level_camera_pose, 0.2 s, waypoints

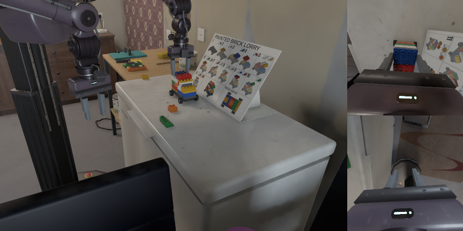R -241 353 689, 0 100 0, -75 0 -67, 38. L 32 358 1132, 0 100 0, 91 0 42, 63. Base. Camera 475, 0 46 89, 100 0 0
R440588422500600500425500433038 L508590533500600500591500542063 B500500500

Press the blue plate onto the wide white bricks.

R440588422500600499425500433038 L508590533500600500591500542051
